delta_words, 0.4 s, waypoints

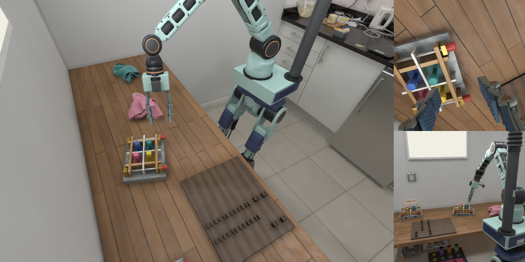R -138 578 621, 4 95 -32, 99 1 15, 61. Camera 765, 1 72 69, 100 -2 0

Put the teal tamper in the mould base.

R right 33 up 13 away 24 tipright 1 open 18
